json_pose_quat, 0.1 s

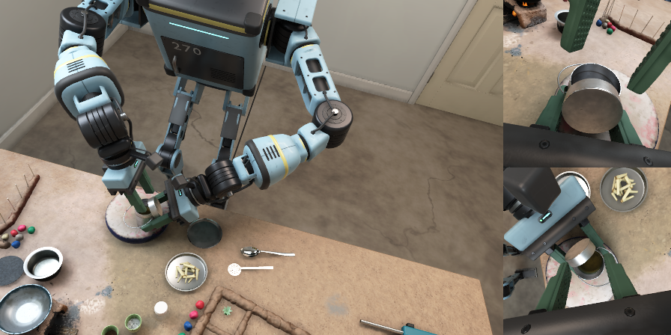R 654 34 122, -2 33 -94, 100 6 0, 44. L 654 34 47, 43 -75 -51, -87 -50 0, 47. Camera 1132 264 814, -69 -2 -73, -20 96 17
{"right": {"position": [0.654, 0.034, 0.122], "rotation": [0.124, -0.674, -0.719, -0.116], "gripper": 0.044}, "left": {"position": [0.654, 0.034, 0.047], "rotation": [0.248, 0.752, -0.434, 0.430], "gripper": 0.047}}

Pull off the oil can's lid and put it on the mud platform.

{"right": {"gripper": 0.063}, "left": {"gripper": 0.038}}
